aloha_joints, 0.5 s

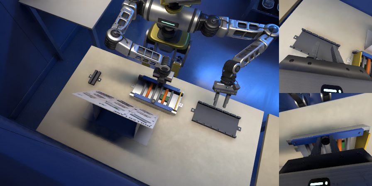R joints 99 2 -104 99 -84 75 -85, 342 65 915, 0 0 -100, 1 100 0, 27. L joints 79 102 -82 135 -126 56 55, 403 402 1001, 70 12 -71, 17 -99 0, 39. Torso joints 404. Base. Camera 889 117 1979, -37 -13 -92, -35 94 1
[1.375, 1.788, -1.435, 2.363, -2.205, 0.971, 0.964, 0.36, 1.722, 0.040, -1.824, 1.732, -1.459, 1.301, -1.479, 0.24, 0.404, 0.000, 0.000, 0.000]

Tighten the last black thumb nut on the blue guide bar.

[1.373, 1.787, -1.439, 2.365, -2.213, 0.969, 0.970, 0.36, 1.757, 0.032, -1.863, 1.733, -1.430, 1.260, -0.402, 0.00, 0.405, 0.000, 0.000, 0.000]
